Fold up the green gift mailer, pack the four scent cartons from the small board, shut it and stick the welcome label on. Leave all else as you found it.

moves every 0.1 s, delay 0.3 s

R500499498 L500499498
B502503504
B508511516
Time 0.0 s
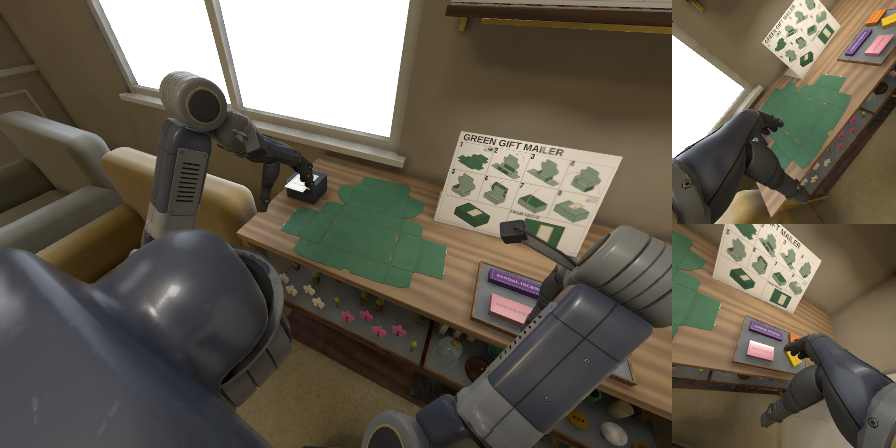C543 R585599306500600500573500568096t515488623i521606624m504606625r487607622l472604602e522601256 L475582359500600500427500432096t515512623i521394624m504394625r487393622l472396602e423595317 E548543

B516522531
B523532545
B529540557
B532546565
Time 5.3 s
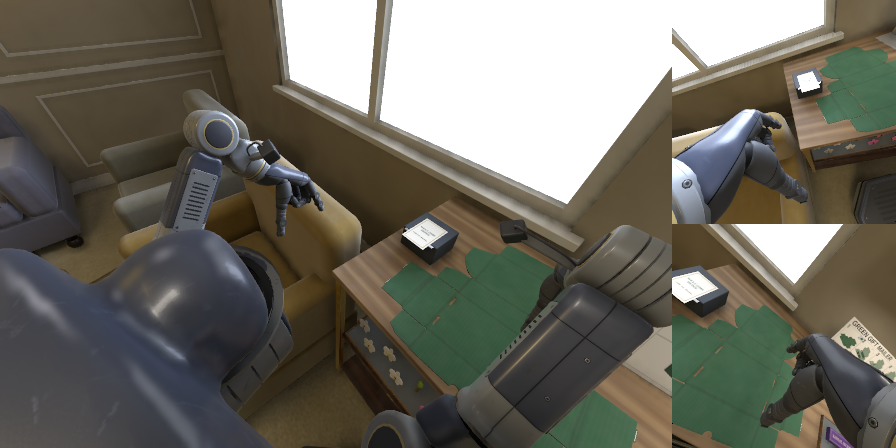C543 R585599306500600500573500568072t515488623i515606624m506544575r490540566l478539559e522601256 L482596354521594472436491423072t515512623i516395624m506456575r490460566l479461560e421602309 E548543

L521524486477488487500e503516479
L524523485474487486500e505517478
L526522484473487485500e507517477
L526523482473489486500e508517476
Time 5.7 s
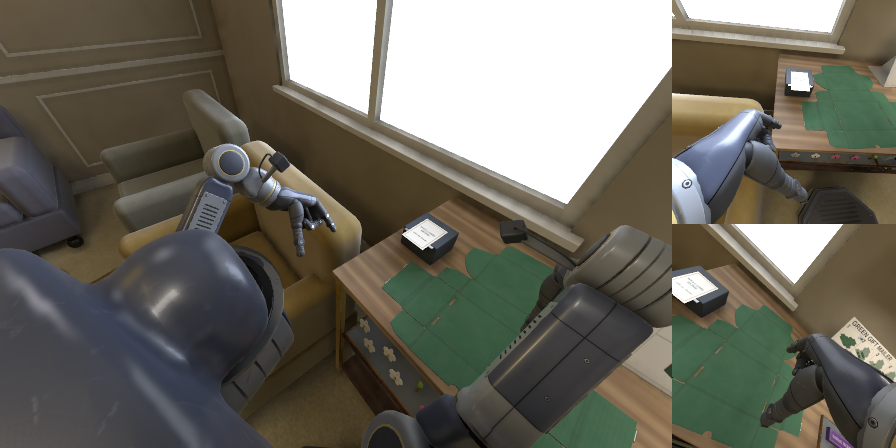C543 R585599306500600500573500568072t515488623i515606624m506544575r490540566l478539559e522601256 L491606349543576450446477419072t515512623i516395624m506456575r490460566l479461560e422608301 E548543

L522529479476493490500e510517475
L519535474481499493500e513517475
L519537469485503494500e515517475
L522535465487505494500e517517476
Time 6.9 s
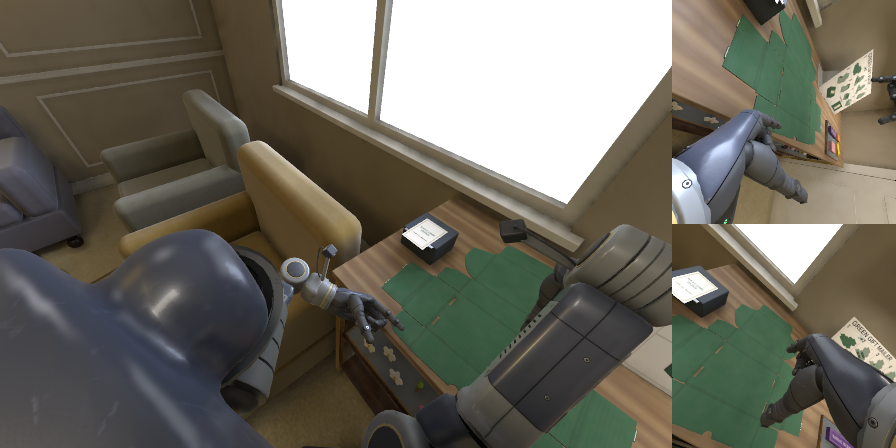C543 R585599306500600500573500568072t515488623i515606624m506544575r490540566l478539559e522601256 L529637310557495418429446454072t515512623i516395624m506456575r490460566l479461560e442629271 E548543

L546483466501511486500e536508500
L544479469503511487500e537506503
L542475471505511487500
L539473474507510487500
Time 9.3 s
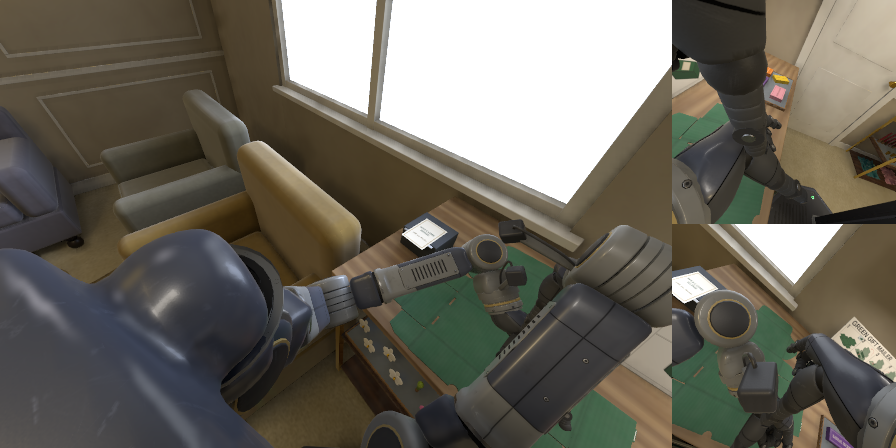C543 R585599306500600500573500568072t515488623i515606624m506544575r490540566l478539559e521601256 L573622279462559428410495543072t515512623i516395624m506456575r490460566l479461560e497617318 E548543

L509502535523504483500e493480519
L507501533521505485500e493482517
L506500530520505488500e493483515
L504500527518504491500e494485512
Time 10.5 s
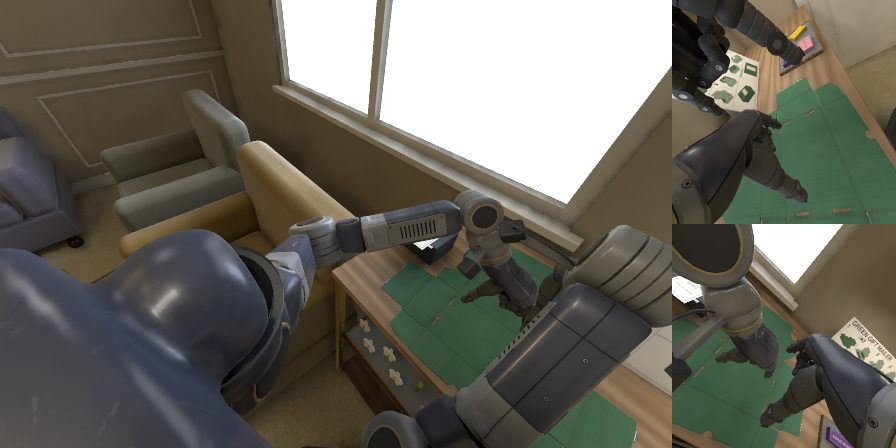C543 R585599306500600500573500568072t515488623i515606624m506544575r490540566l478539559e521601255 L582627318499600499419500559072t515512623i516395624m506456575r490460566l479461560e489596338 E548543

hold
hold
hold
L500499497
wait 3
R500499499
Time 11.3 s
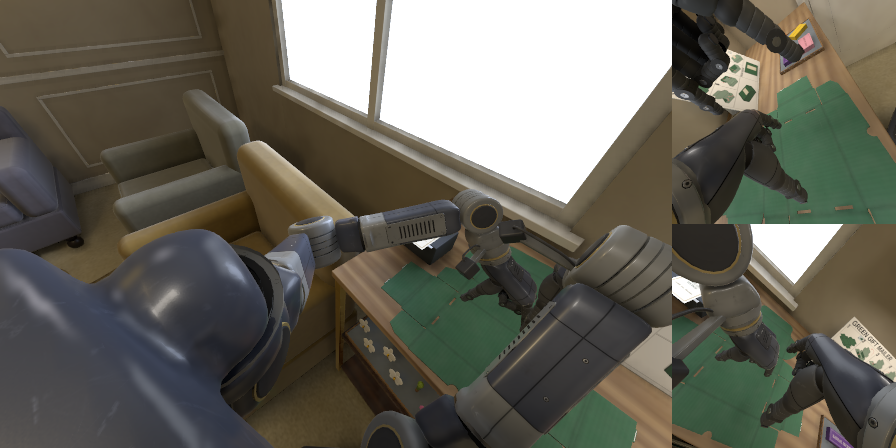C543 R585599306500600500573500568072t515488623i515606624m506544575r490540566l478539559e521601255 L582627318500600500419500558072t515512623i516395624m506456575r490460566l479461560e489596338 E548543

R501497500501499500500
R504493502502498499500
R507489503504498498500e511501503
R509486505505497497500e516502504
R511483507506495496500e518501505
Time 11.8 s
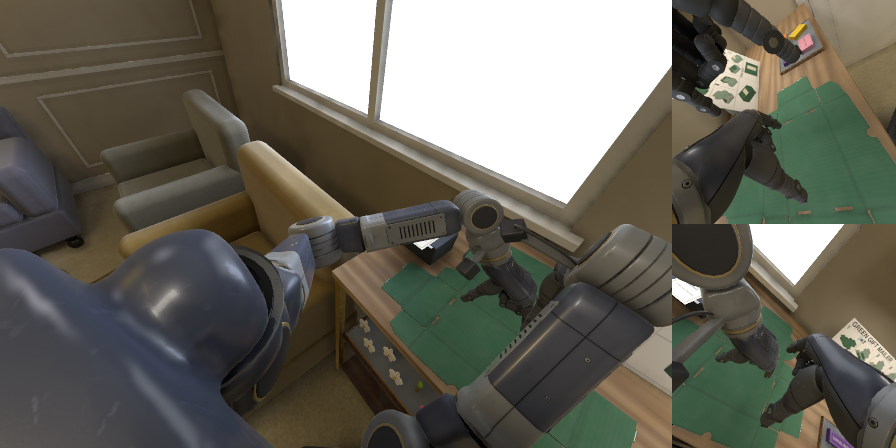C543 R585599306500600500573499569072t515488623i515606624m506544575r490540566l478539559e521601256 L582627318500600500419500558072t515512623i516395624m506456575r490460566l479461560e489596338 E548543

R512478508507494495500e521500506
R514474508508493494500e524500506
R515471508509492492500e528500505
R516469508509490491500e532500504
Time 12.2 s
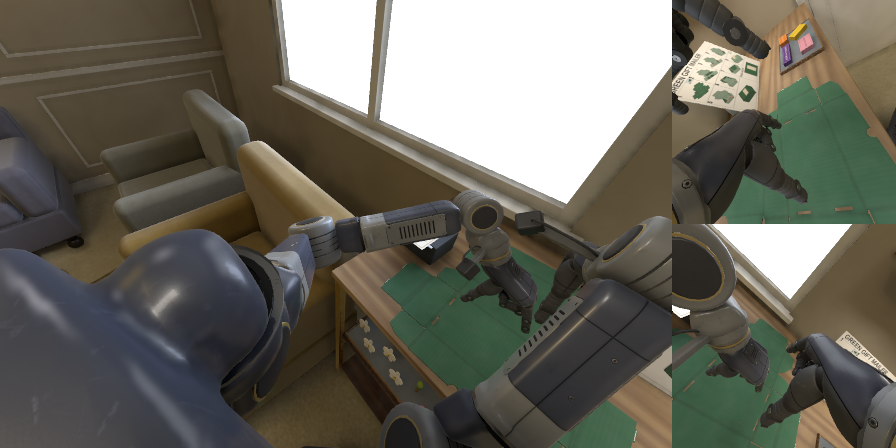C543 R589592310505600508568490573072t515488623i515606624m506544575r490540566l478539559e527601258 L582627318500600500419500558072t515512623i516395624m506456575r490460566l479461560e489596338 E548543

R516468507508489490500e535500503
R516467506508489488500e538500501
R514466504507488486500e541500498
R512468502506486485500e544499494
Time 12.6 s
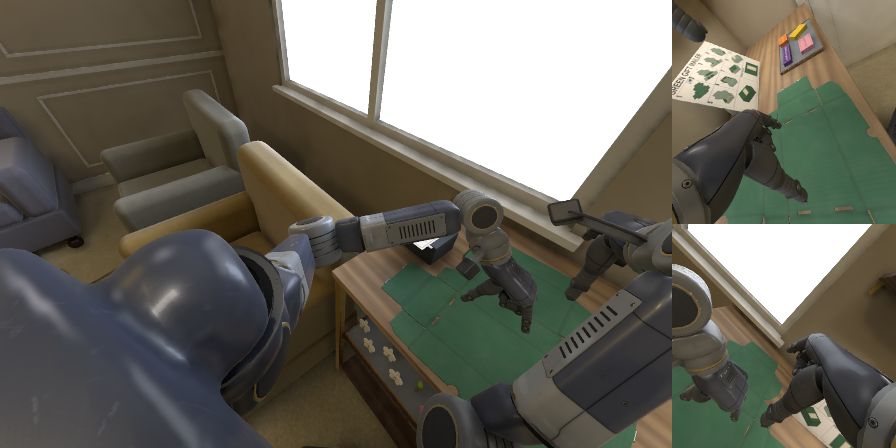C543 R597579315515596522556474579072t515488623i515606624m506544575r490540566l478539559e539601260 L582627318500600500419500558072t515512623i516395624m506456575r490460566l479461560e489596338 E548543

R511471501504485485500e545499491
R509476499502485484500e546499487
R507481497500485484500e547499483
R505488496498484484500e547499478
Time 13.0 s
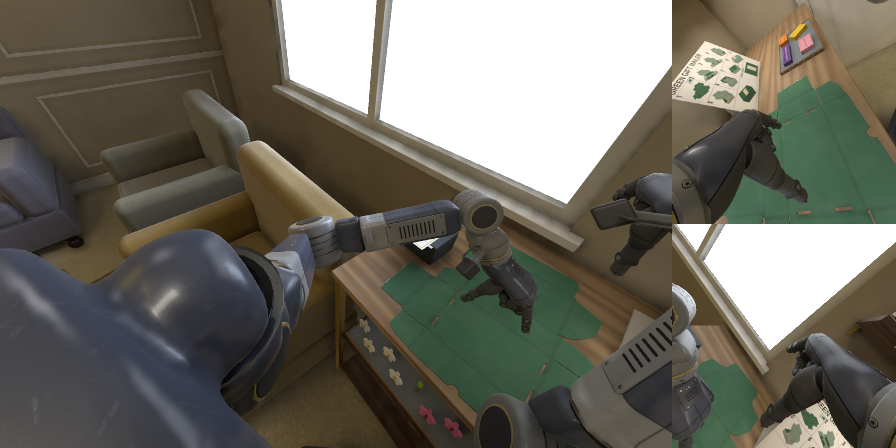C543 R603565317530589534532457584072t515488623i515606624m506544575r490540566l478539559e556601259 L582627318500600500419500558072t515512623i516395624m506456575r490460566l479461560e489596338 E548543

R503496494496483485500e545499474 L499499499
R503504492493483486500e543499470
R503512490491483487500e541498466
R503519487490484490500e539498461
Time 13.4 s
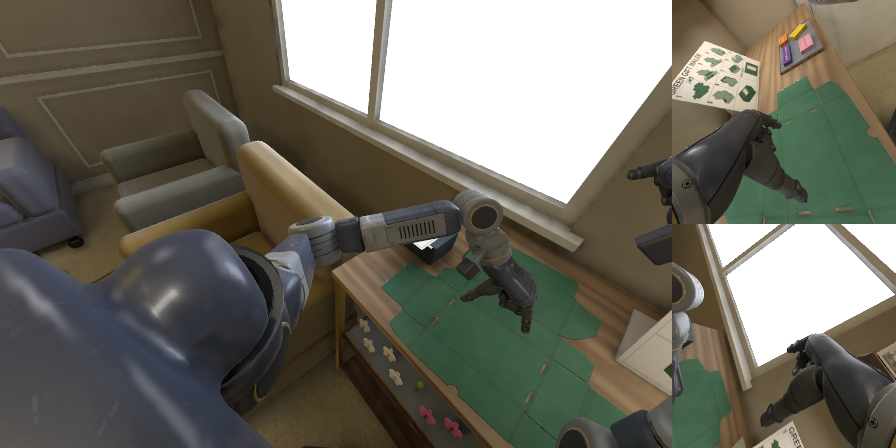C543 R606558317542581541500455589072t515488623i515606624m506544575r490540566l478539559e577600252 L582627318500600500419500558072t515512623i516395624m506456575r490460566l479461560e489596338 E548543

R503526483488484492500e536497458
R503531480487484495500e531497456
R503535476486485498500e527496455
R502538473486486500500e523496454
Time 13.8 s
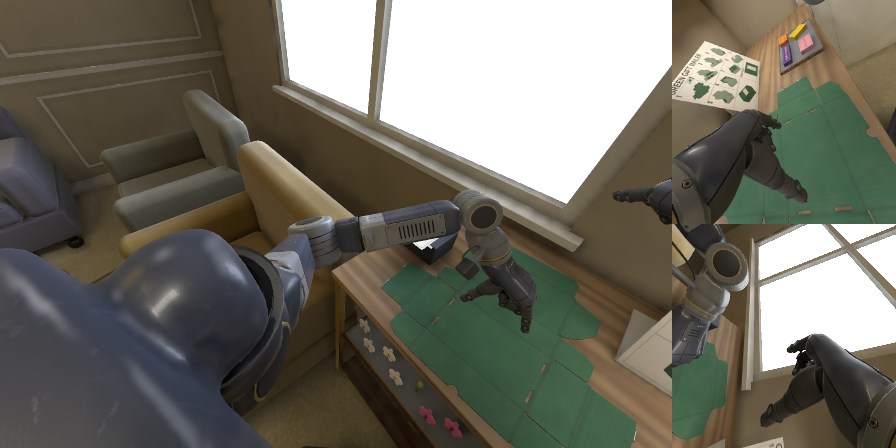C543 R608564313547579540471470591072t515488623i515606624m506544575r490540566l478539559e595599238 L582627318500600500419500558072t515512623i516395624m506456575r490460566l479461560e488596338 E548543

R501539469486487503500e518496453
R500539466487488506500e513496454
R499537465488489508500e509497456
R498535464489491510500e506496457
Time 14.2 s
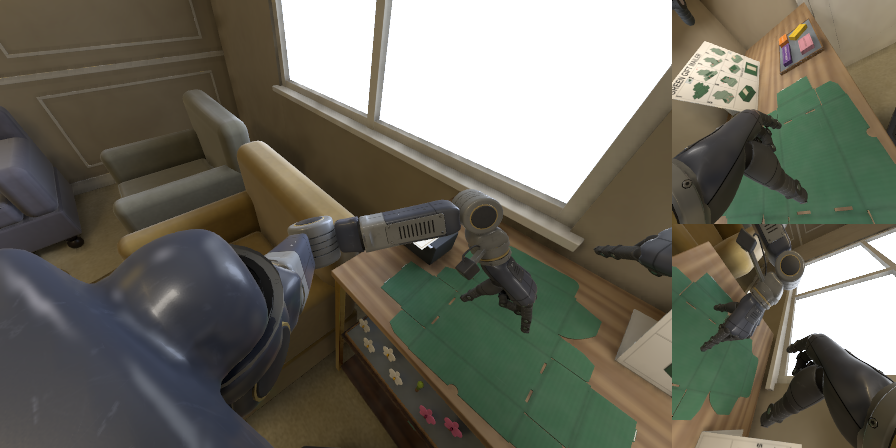C543 R609580302541585533450490586072t515488623i515606624m506544575r490540566l478539559e607597218 L582626318500600500419500558072t515512623i516395624m506456575r490460566l479461560e488596338 E548543

R496532464490492511500e503496459
R495528465491493511500e501495462
R493524467493495512500e499495465
R493520469494496512500e497496469
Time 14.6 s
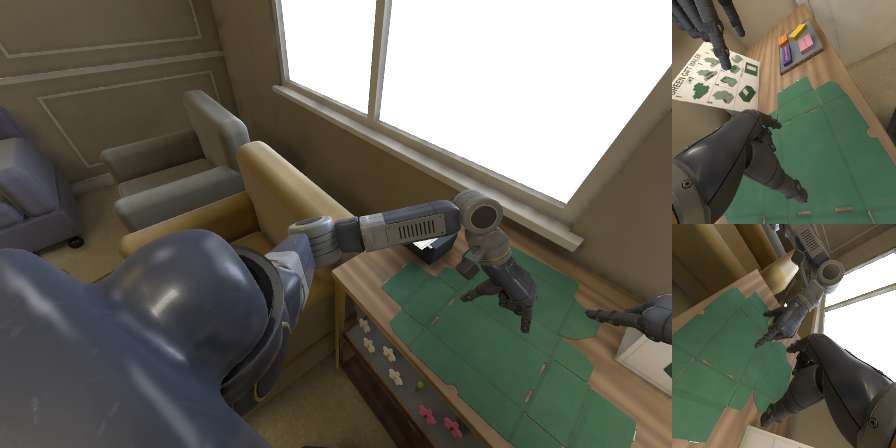C543 R608597286526594523439498579072t515488623i515606624m506544575r490540566l478539559e611596198 L582627318500600500419500558072t515512623i516395624m506456575r490460566l479461560e488596338 E548543

R492516472495497512500e496496473
R493513476496498511500e495497476
R493510480497499509500e495497480
R493508483498499508500e496497484
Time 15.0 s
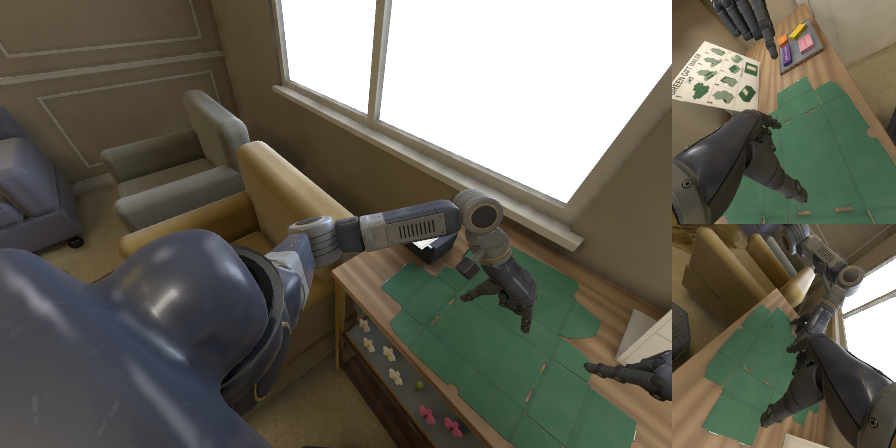C543 R605607272508599514433495574072t515488623i515606624m506544575r490540566l478539559e611594182 L582626318500600500419500558072t515512623i516395624m506456575r490460566l479461560e488596339 E548543

R494506487499499507500e496498487
R496504490499500505500e497499492
R497502494e499499496
hold
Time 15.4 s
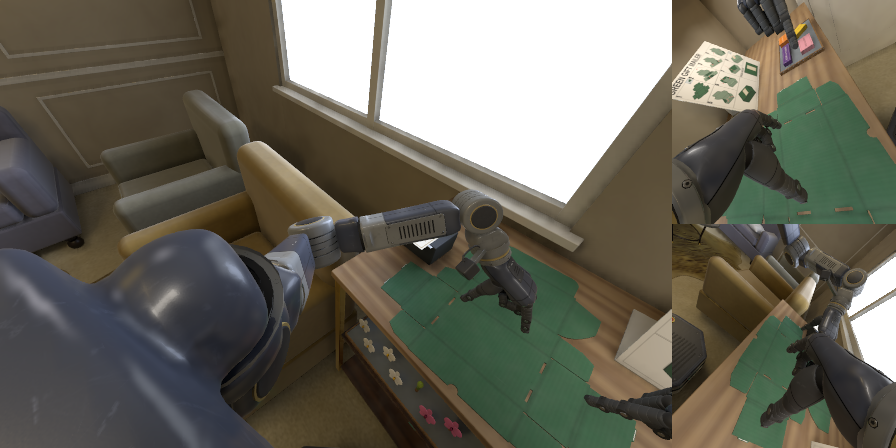C543 R602612263494599511433488573072t515488623i515606624m506544575r490540566l478539559e608593173 L582627318500600500419500558072t515512623i516395624m506456575r490460566l479461560e488596339 E548543

hold
hold
hold
hold
R499499499
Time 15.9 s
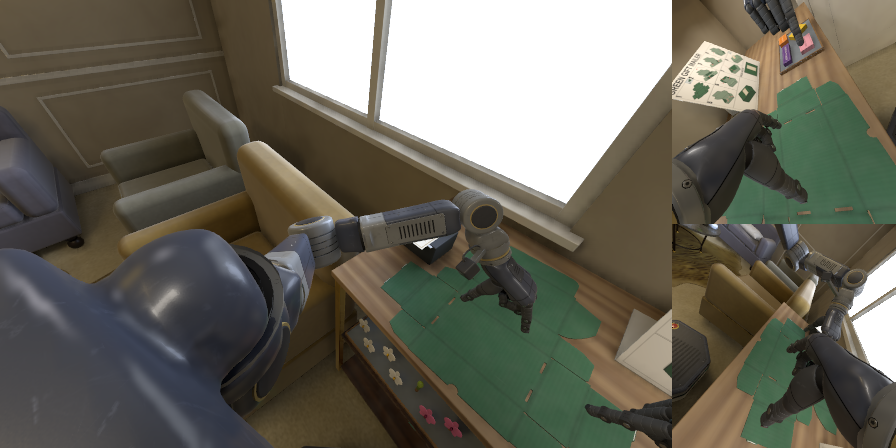C543 R601613261491599510434486574072t515488623i515606624m506544575r490540566l478539559e607593170 L582626318500600500419500558072t515512623i516395624m506456575r490460566l479461560e488596339 E548543

R498499499
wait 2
Rt500502500i500499500
Rt500510501i500491501
Rt500513501i500488501
Rt500513499i500485495
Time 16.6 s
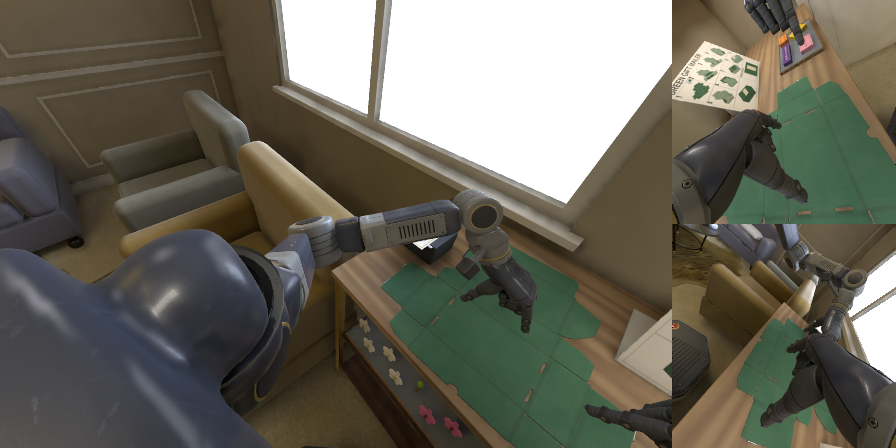C543 R601613261491599510434486574072t515488623i515606624m506544575r490540566l478539559e607593170 L582626318500600500419500558072t515512623i516395624m506456575r490460566l479461560e488596339 E548543

Rt500512493i500486489
Rt500513485i500486484
Rt501510485i500495492
Rt500504492i500497494
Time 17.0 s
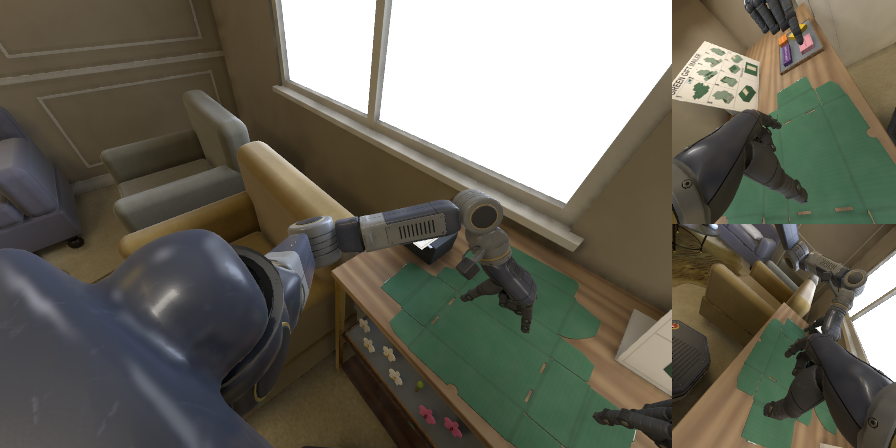C543 R601613261491599510434486574051t515501624i515591624m506544575r490540566l478539559e607593170 L582626318500600500419500558072t515512623i516395624m506456575r490460566l479461560e488596339 E548543

Rt500501498i500500499
Rt500507499i501493498m500500498r500501498l501500499
Rt500501499i500501500m500500499r500501500l501500500
Rt500506498i501494498m500500498r500500499l500500499
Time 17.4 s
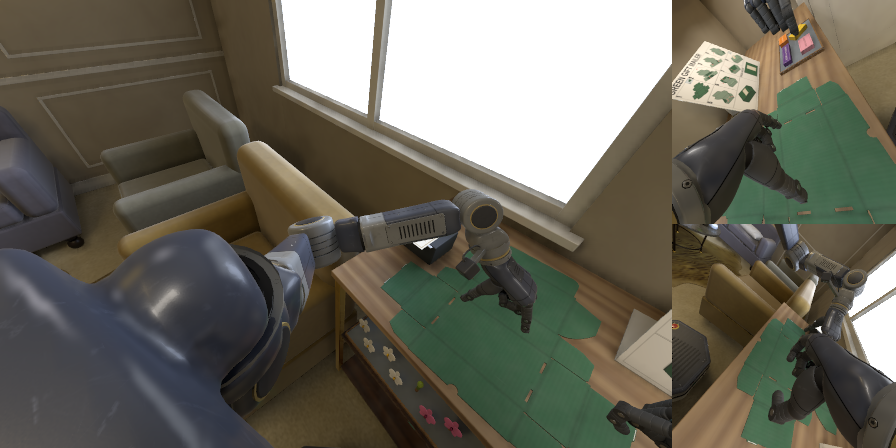C543 R601613261491599510434486574032t516515609i515579610m506544575r490540566l478539559e607593170 L582626318500600500419500558072t515512623i516395624m506456575r490460566l479461560e488596339 E548543

Rt500499498i500502499m500500501r500500501l500500501
Rt500499499i500501499
hold
hold
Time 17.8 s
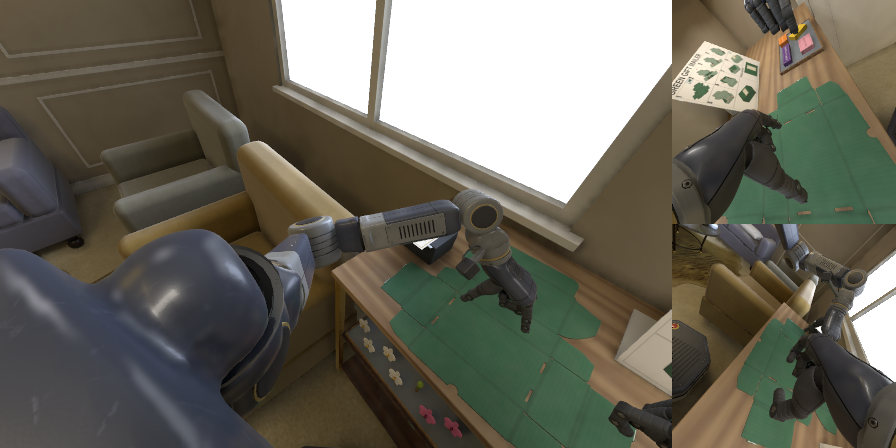C543 R601613261491599510434486574027t516518608i516576608m506544573r490541565l479539559e607593170 L582626318500600500419500558072t515512623i516395624m506456575r490460566l479461560e488596339 E548543

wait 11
L498500500
hold
hold
L499499500
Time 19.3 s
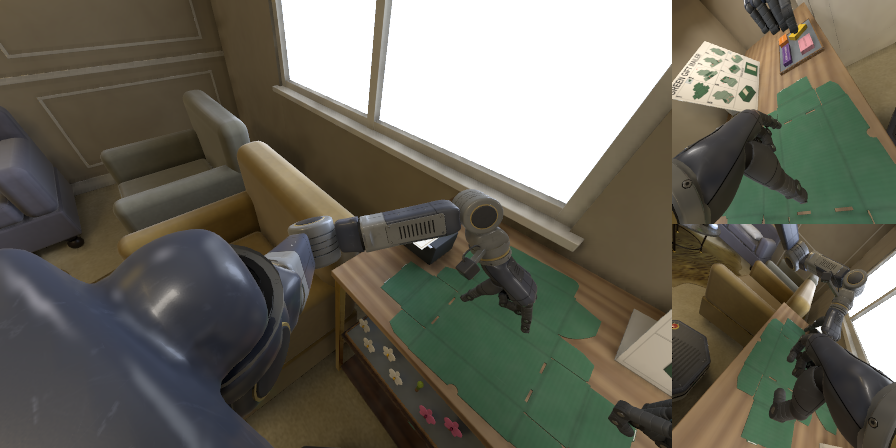C543 R601613261491599510434486574028t516517607i516577607m506544574r490541566l479539560e607593170 L582626318500600500419500558072t515512623i516395624m506456575r490460566l479461560e488596339 E548543

R499502500 L499502500
R499510500e500510501 L499510500e501509500
R499518499e500519501 L499519500e501518500
R499523499e500523501 L499524500e501523500
R499524500e500523501 L499524500e501523499
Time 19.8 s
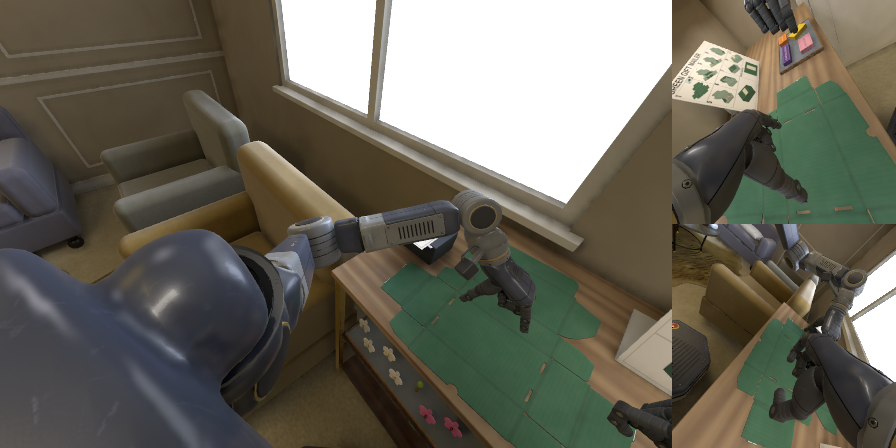C543 R601613261491599510434486573028t516517607i516577607m506544574r490541566l479539560e607593170 L582627318500600500419500558072t515512623i516395624m506456575r490460566l479461560e488596339 E548543

R499522500e500522501 L499522499e501522499
R499516499e502518501 L499516499e502518501
R499508499e503511501 L499507499e502511502
hold
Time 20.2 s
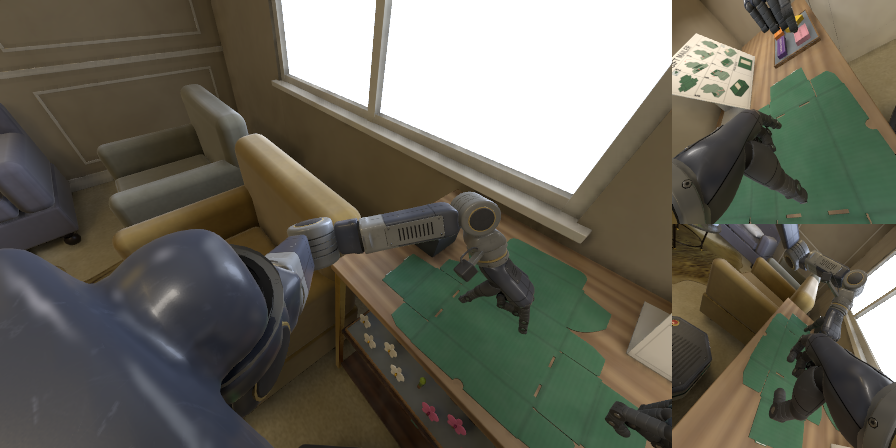C543 R601614261491599510434486574028t516517607i516577607m506544574r490541566l479539560e607592170 L581628318500600500419500558072t515512623i516395624m506456575r490460566l479461560e488596338 E548543

L499499500
hold
hold
hold
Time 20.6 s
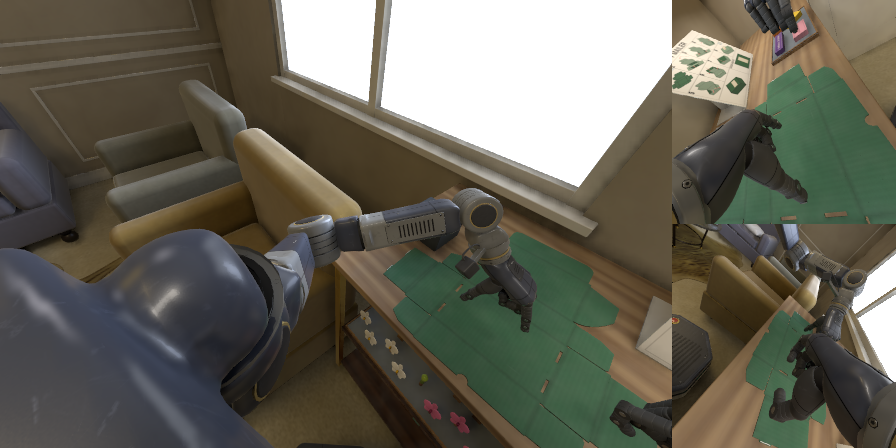C543 R601612261491599510434487574028t516517607i516577607m506544574r490541566l479539560e607592170 L582626318500600500419500558072t515512623i516395624m506456575r490460566l479461560e488596339 E548543

E487502
E461506
E426510
E396515
E375517
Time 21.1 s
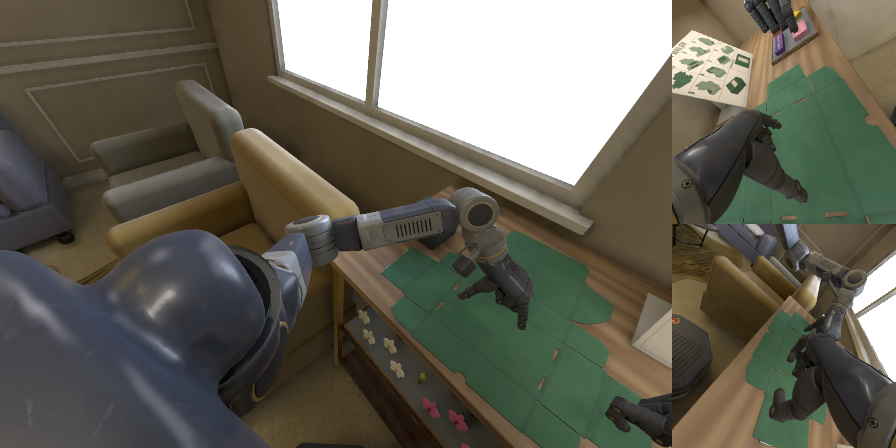C543 R600613264491599510432486572028t516517607i516577607m506544574r490541566l479539560e609592173 L579626321500600500417500556072t515512623i516395624m506456575r490460566l479461560e485596338 E546543

E370518
E380517
E406514
E441508
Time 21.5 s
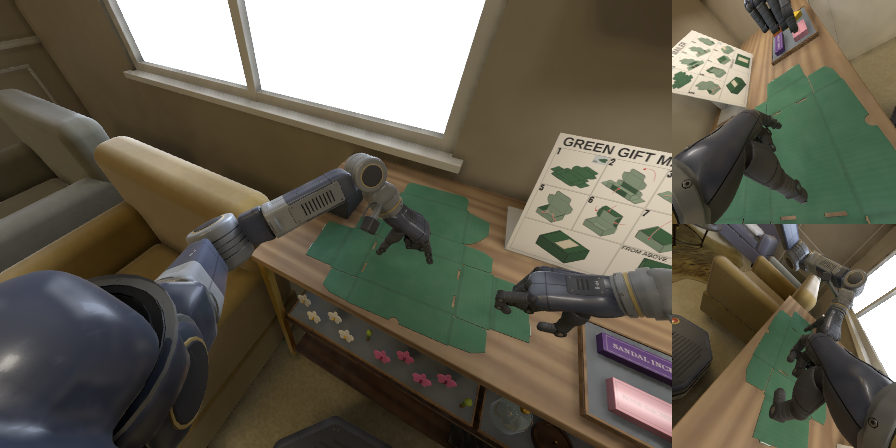C547 R574611304487599505407486535028t516517607i516577607m506544574r490541566l479539560e622591225 L531625346500600500401500515072t515512623i516395624m506456575r490460566l479461560e439594322 E521547

hold
hold
hold
hold
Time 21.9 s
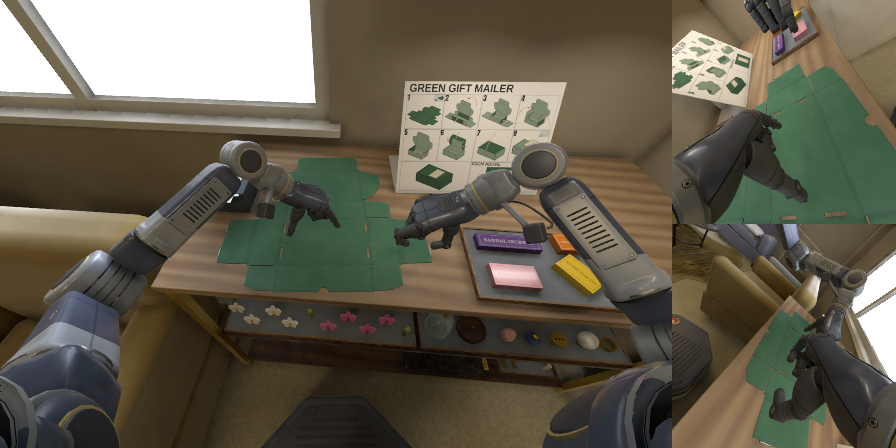C550 R540610327486599500401486498028t516517607i516577607m506544574r490541566l479539560e614590273 L484624350500600500403500476072t515512623i516395624m506456575r490460566l479461560e408593292 E498550

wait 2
L500511499
L499523499
L499525498
L499519499
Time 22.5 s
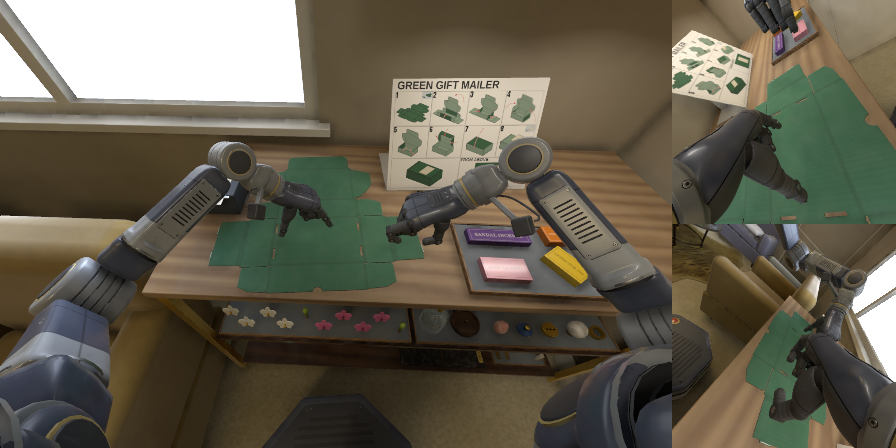C550 R538610328486599500401486495028t516517607i516577607m506544574r490541566l479539560e613590275 L482624349500600500403500474072t515512623i516395624m506456575r490460566l479461560e407593290 E497550

L500516499
L500513499
L500508499
L499507499500501501500
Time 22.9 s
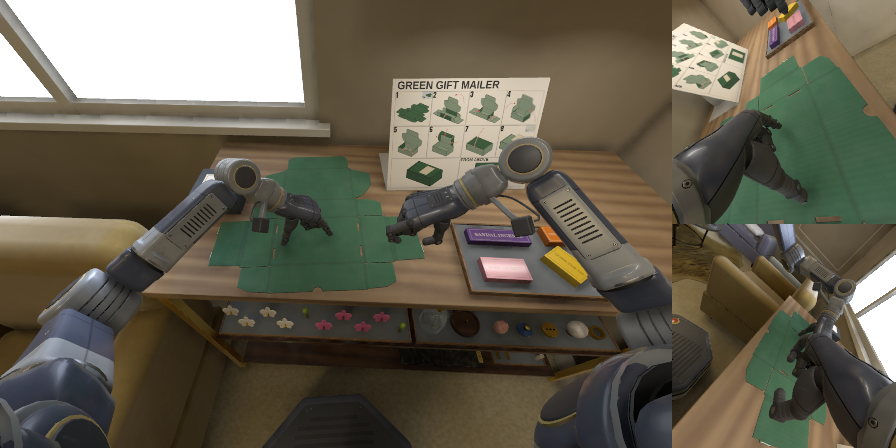C550 R538610328486599500401486495028t516517607i516577607m506544574r490541566l479539560e613590275 L481632349500600500403500474072t515512623i516395624m506456575r490460566l479461560e408598287 E497550

L499507499
Lt501498501
L501507499t500497501
L509507498
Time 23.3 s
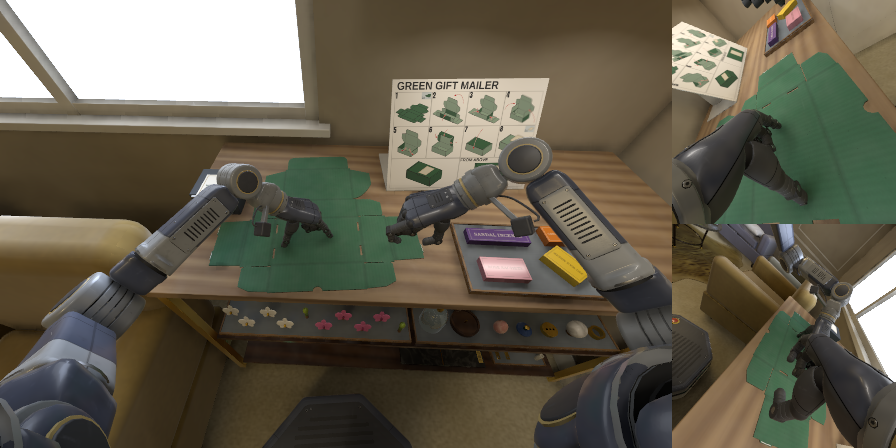C550 R538610328486599500401486495028t516517607i516577607m506544574r490541566l479539560e613590276 L482635350500600500403500474073t515514622i515395624m506456575r490460566l479461560e408599288 E497550

L518507497
L525507497t500495502i500498500e511499508
L525507496t501493503e511497509
L516507496t502491503i501499500
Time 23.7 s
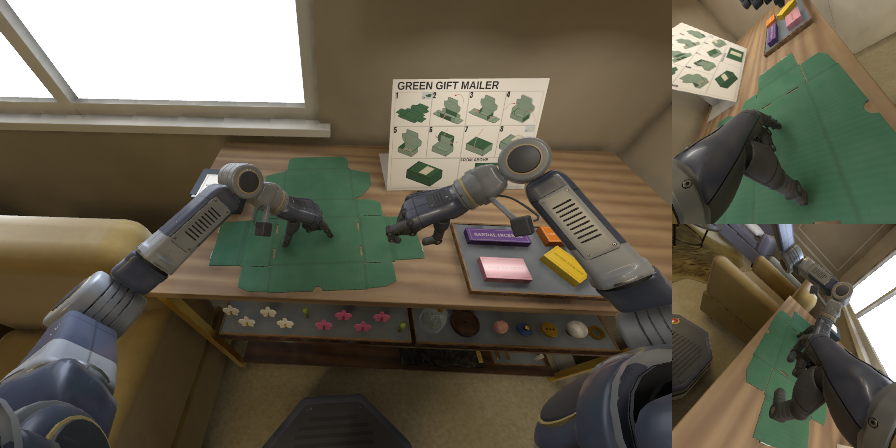C550 R538610328487599500401487495028t516517607i516577607m506544574r490541566l479539560e613590276 L483635350500600501403501475075t515515622i515395624m506456575r490460566l479461560e409599288 E497550

L507506497t502490504i502499500
Lt503489504i503500500
Lt503489504
L503507497t503489504i503500500
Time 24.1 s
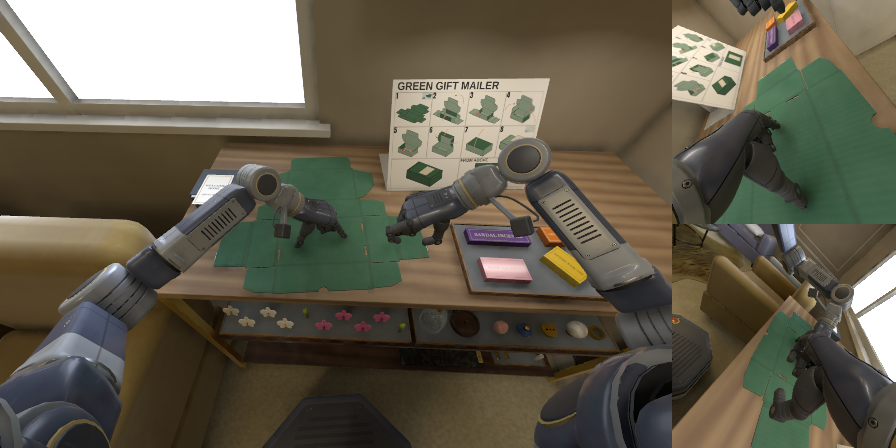C550 R538610328486599500401486495028t516517607i516577607m506544574r490541566l479539560e613590276 L491636349500600501403500475077t513517621i513394623m506456575r490460566l479461560e412598291 E497550

L510507497t503488504
L517507496t503488504i503501501
L514507497i503501501
Lt503487504i502502501
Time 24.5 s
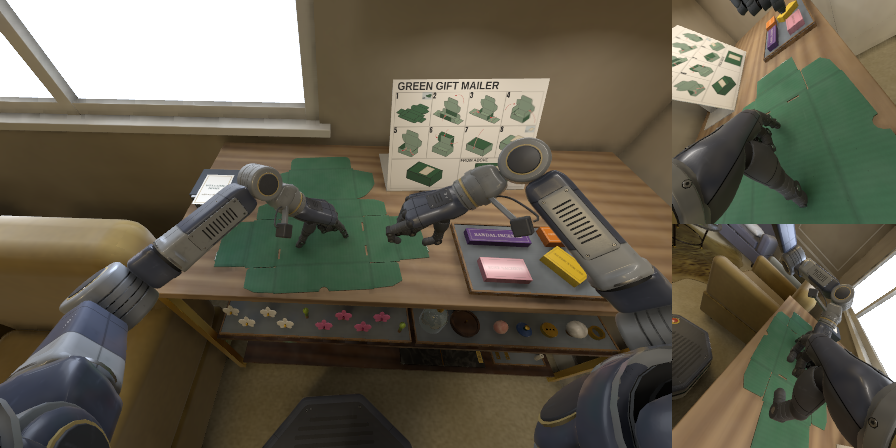C550 R538610328487599500401487495028t516517607i516577607m506544574r490541566l479539560e613590275 L492635350500600501403500475075t514515622i514393623m506456575r490460566l479461560e413598291 E497550

Lt504487504i502504501
Li501505501
Lt503486504i501506502
Li501508503
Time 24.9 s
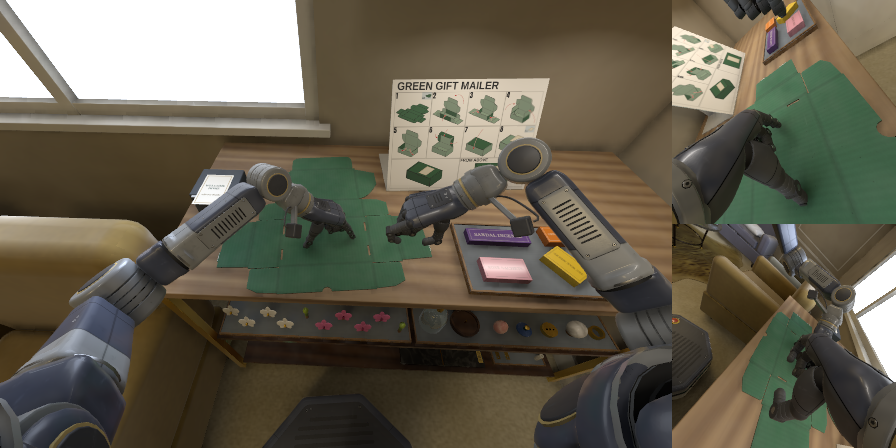C550 R538610328486599500401486495028t516517607i516577607m506544574r490541566l479539560e613590276 L496635349500600501403500475075t515514622i516393623m506456575r490460566l479461560e415598293 E497550

Li500510503
Lt503485504i500511503
Li500512503
Li501513503
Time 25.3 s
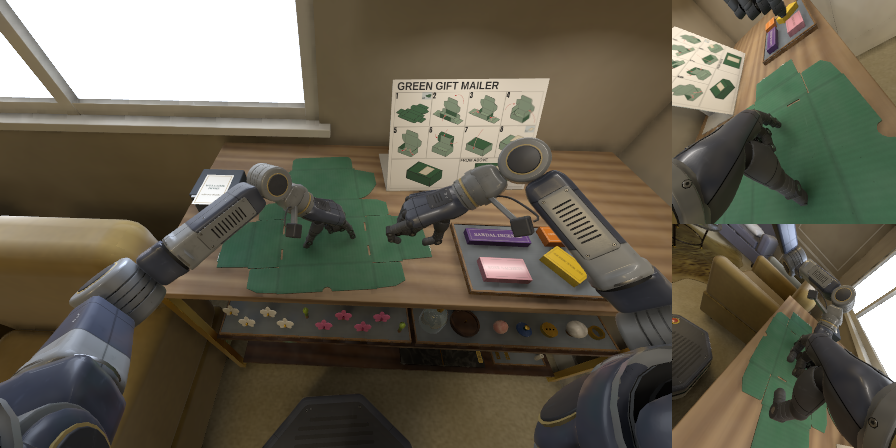C550 R538610328487599500401487495028t516517607i516577607m506544574r490541566l479539560e613590276 L496635349500600501403500475074t515514622i516393623m506456575r490460566l479461560e415598293 E497550

Li501514504
Lt503485503
hold
Lt503486503
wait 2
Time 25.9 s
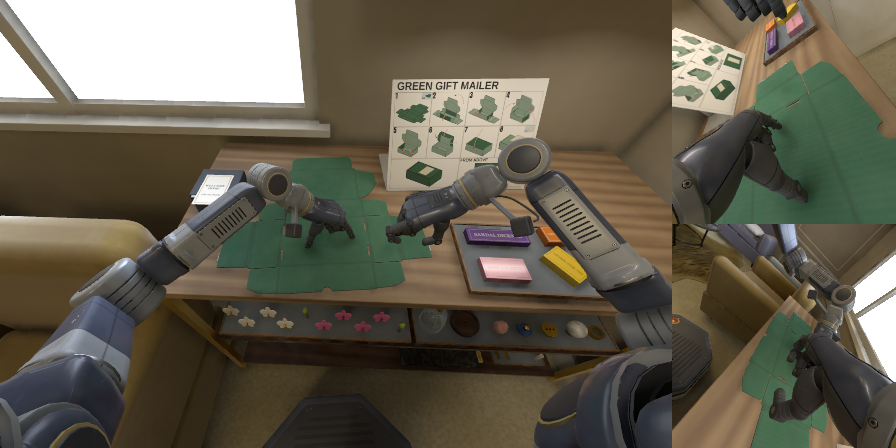C550 R538610328486599500401486495028t516517607i516577607m506544574r490541566l479539560e613590276 L496635349500600501403501475071t515512623i516396624m506456575r490460566l479461560e415598293 E497550

Lt503487504
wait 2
Li500512502
Lt502488503
hold
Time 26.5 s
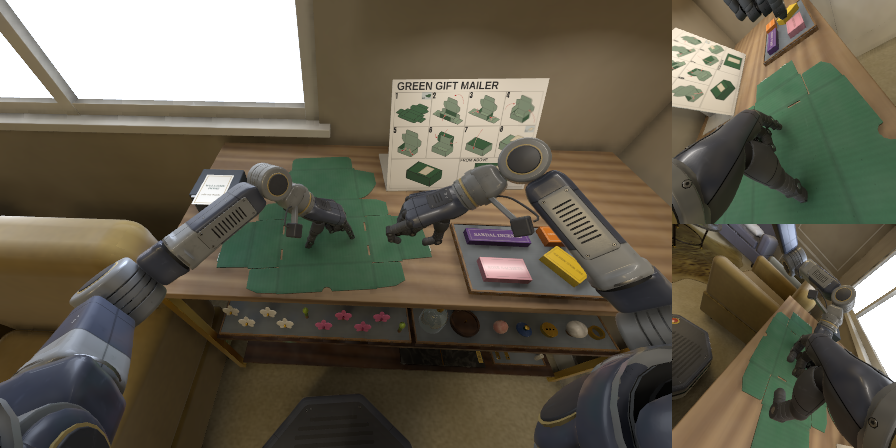C550 R538610328486599500401486495028t516517607i516577607m506544574r490541566l479539560e613590276 L496635349500600501403501475070t516511623i516397625m506456575r490460566l479461560e415598293 E497550

hold
Li501512503
hold
hold
R498513500 Lt502488503
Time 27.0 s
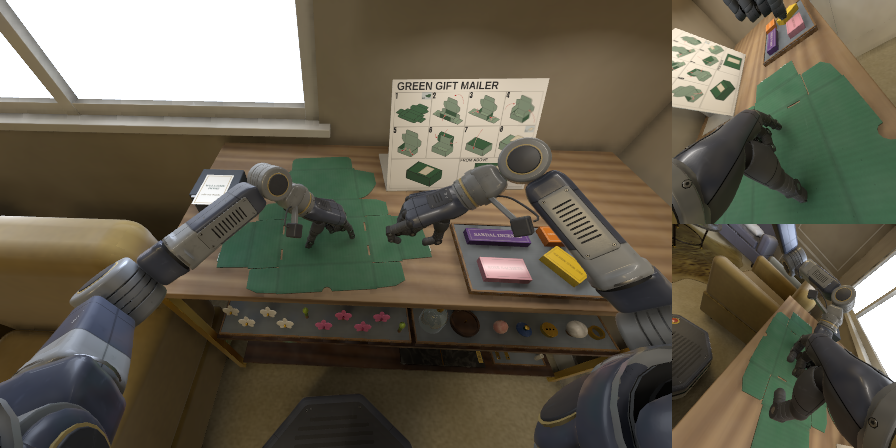C550 R538610328486599500401486495028t516517607i516577607m506544574r490541566l479539560e613590276 L496635349500600501403501475070t515512623i515397624m506456575r490460566l479461560e415598293 E497550

R497526500 L498508498t502489503
R496532500499499501500
R496531500e495514494 L498508499
R496531500e495512494
R497531500e494512494
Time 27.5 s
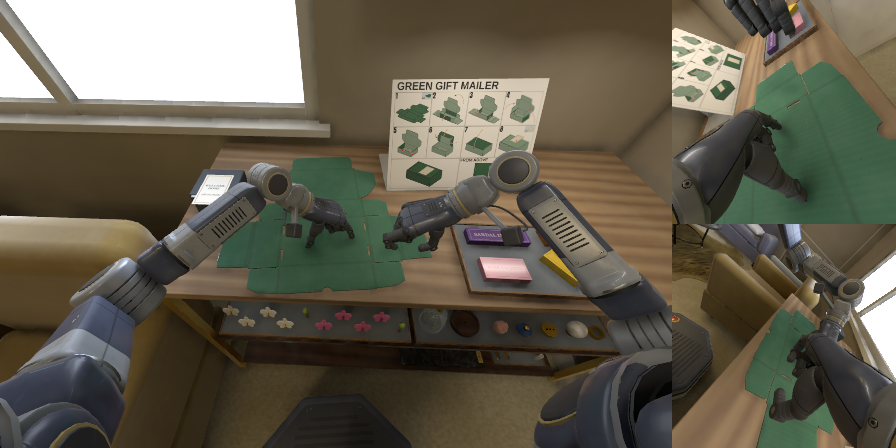C550 R537616328486599499401486495028t516517607i516577607m506544574r490541566l479539560e611593274 L496635349500600501403501475070t515511623i515397624m506456575r490460566l479461560e415598293 E497550

R497529500 L498509499t502490503
R497525500500499500500
R498519500
R498514499 L498510499t501491502
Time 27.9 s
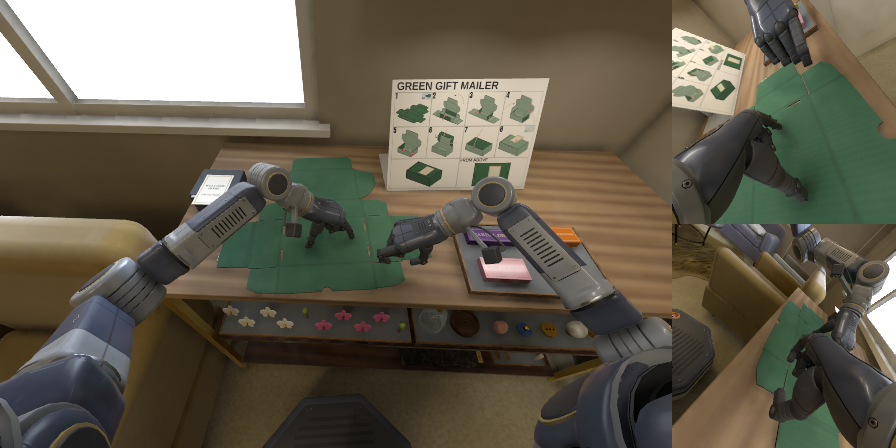C550 R536631328486599498401485495028t516517607i516577607m506544574r490541566l479539560e609599271 L496635350500600501403501475069t516511623i516397624m506456575r490460566l479461560e415598293 E497550

R499507500
R500503500 Lt500491502
Rt500499500
R499502500500500500500
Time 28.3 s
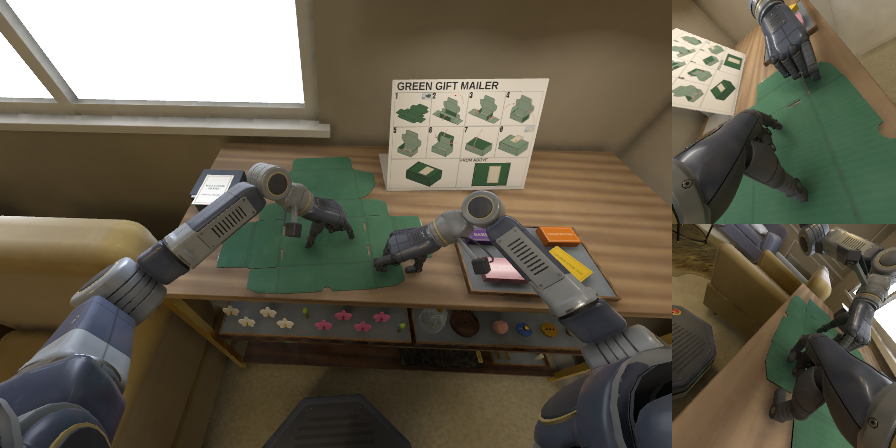C550 R535639328485599498401485494028t516518607i516577607m506544574r490541566l479539560e607603270 L496635350501600501403501475070t516512623i516397624m506456575r490460566l479461560e415598294 E497550

hold
R500502500 Lt500491503
Rt501499500 Li499511503
Lt499491502
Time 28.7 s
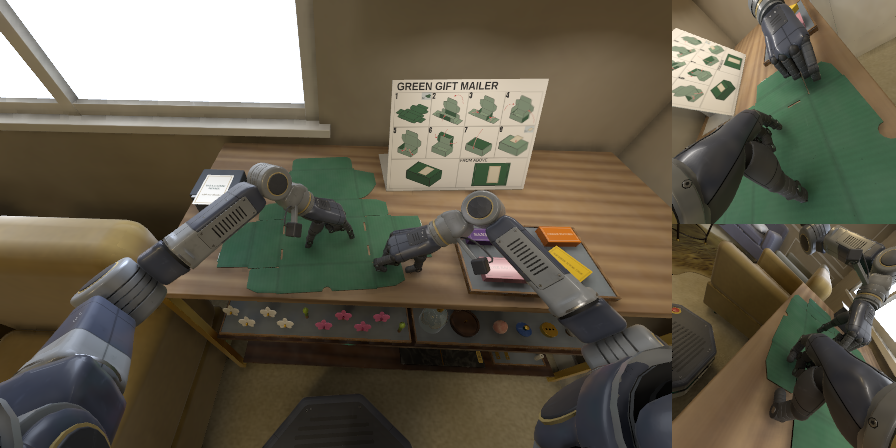C550 R535639329486599499401486494028t516518606i516577607m506544574r490541566l479539560e607603270 L496635350501600501403501475070t516512623i516397625m506456575r490460566l479461560e415598294 E497550

Rt501498500 Li499511502
R497501500
R494501500 Li500509502
R491501499t501498500
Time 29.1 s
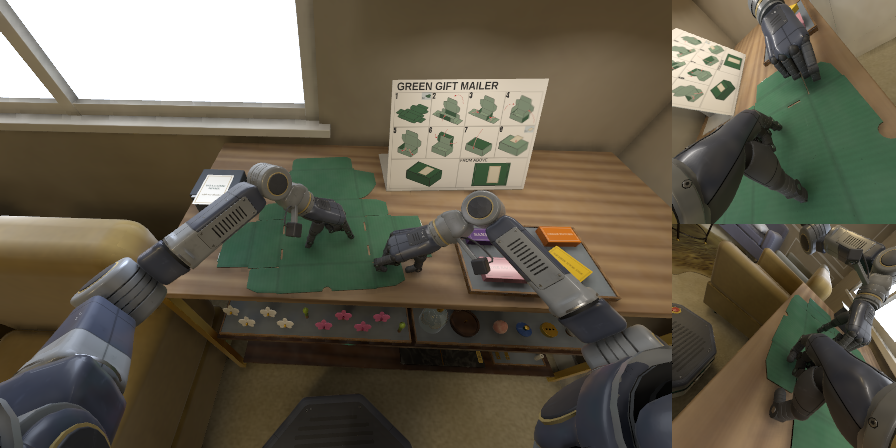C550 R535639329486599499401486494028t516518606i516577607m506544574r490541566l479539560e607603270 L496635350501600501403501475069t516512623i515398625m506456575r490460566l479461560e415598294 E497550

R490502499 Li500510502
R493500499500500504500
R495497499499500509500t500501500
R496496499499500511500e498508492 Lt499491502i500511502
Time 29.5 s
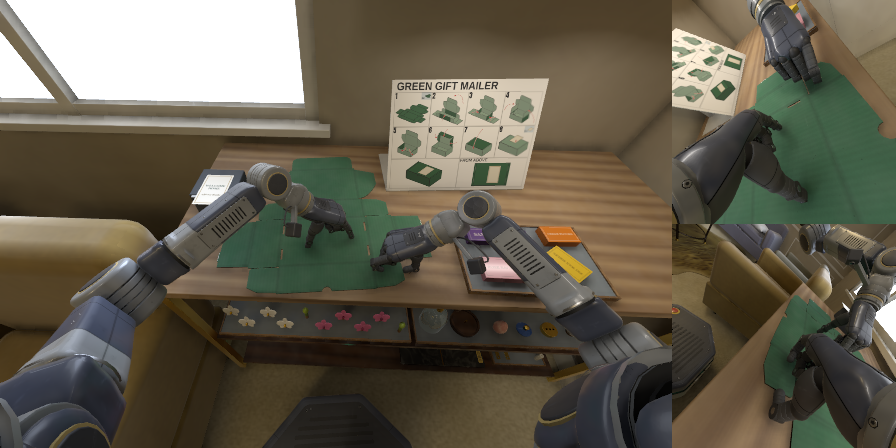C550 R533639329486599499401486494030t516516607i516577607m506544574r490541566l479539560e606604271 L496635350501600501403501475070t515512623i515398625m506456575r490460566l479461560e415598294 E497550

R497495499499500511500t500503499
R498494499499500512500
R498492499499500514500t499504498 Lt500492502
R497490499499499514500t498504498 Lt501493502
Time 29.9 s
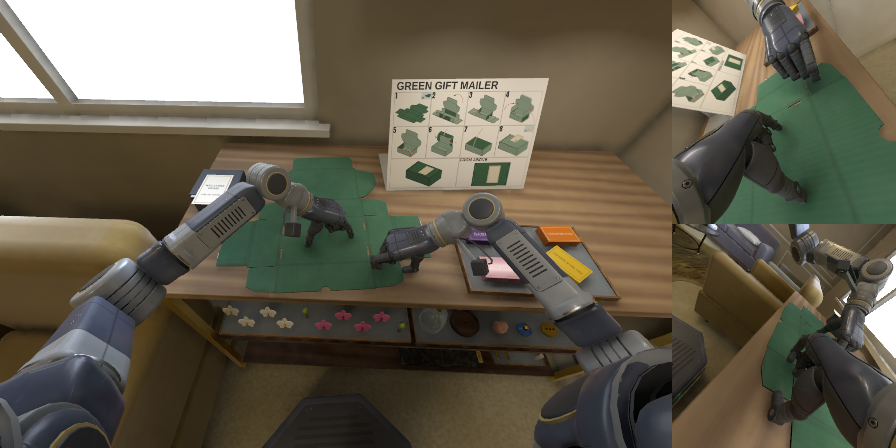C550 R532637329476597499403476494032t517514608i516577607m506544574r490541566l479539560e605605269 L496635350501600501403501475070t515512623i515399625m506456575r490460566l479461560e415598293 E497550

R496489499499499513500t498504498
R496488500499500512500t498504498
R497487500499500511500t499501499 Lt503495501i501508502
R496486500500500508500t500499500 L497511498
